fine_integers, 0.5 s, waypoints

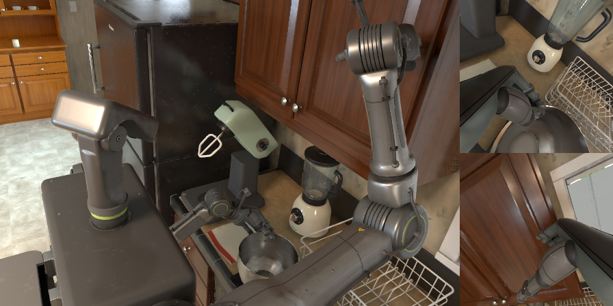R 656 36 1780, 36 82 -44, 93 -28 24, 114, tips 18 -13 147, 25 124 148, 5 125 149, -15 125 145, -33 123 122. L 628 246 1076, 45 -69 -57, -64 -69 34, 0, tips 18 -44 148, 25 -58 149, 6 -64 149, -15 -67 144, -32 -60 129. Camera -24 -520 1965, 45 74 -50, 87 -49 6
65614,3556,178035,-17699,-15249,-13203,11420,1775,-1265,14699,2509,12407,14843,470,12464,14914,-1493,12508,14473,-3343,12295,12239,62787,24585,107573,22477,-6675,9349,0,1830,-4364,14781,2487,-5832,14858,575,-6416,14869,-1471,-6673,14443,-3223,-6023,12921

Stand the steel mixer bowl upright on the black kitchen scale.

65590,3509,178048,-17687,-15249,-13216,11420,1774,-1264,14699,2510,12407,14843,469,12464,14914,-1494,12507,14473,-3344,12294,12240,63051,24273,106528,22421,-6523,9198,0,3242,-7765,13175,2347,-4549,14285,577,-5591,14470,-1391,-6119,14290,-3138,-5900,12872
